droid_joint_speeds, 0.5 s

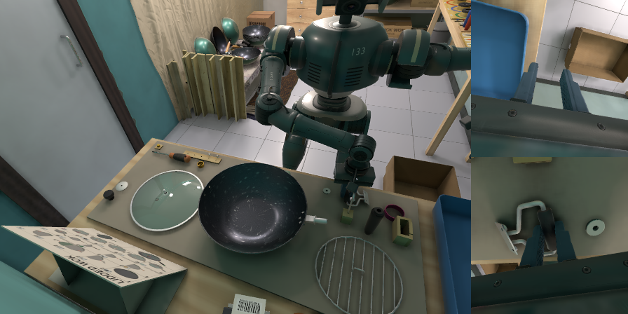R joints 79 -9 -98 74 -99 82 -106, 398 129 28, 0 0 -100, 18 -98 0, 17. L joints 73 101 -67 124 -83 95 -65, 293 431 180, -1 0 -100, -100 -1 1, 32. Torso joints 350. Base. Camera 1004 55 748, -63 -35 -69, -40 91 -10

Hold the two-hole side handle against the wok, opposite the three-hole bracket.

[0.15, 0.04, 0.11, 0.36, 0.10, 0.15, 0.28, 1.00, 0.00, 0.00, 0.00, 0.00, 0.00, 0.00, 0.00, 0.71, 0.000, 0.000, 0.000, 0.000]
